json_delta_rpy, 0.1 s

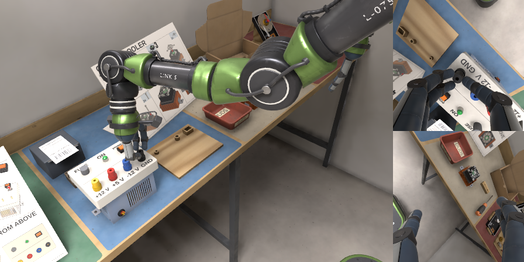R 491 -79 217, 57 14 -81, 80 -30 51, 126, tips 0 -75 146, 12 74 147, -12 74 147. L 584 533 152, 16 -16 -97, -72 66 -22, 12, tips 0 15 144, 12 -16 147, -12 -12 146. Base. Camera -30 727 703, 66 -41 -63, -57 -82 -7

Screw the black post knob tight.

{"right": {"position": {"x": -0.3, "y": -0.3, "z": 0.1}}, "left": {"position": {"x": 0.1, "y": 0.2, "z": 16.9}, "grip": 0.19, "thumb": {"thumb_x": 0.0, "thumb_y": 1.4, "thumb_z": 0.5}, "middle": {"middle_x": 0.0, "middle_y": -2.0, "middle_z": 0.0}}}
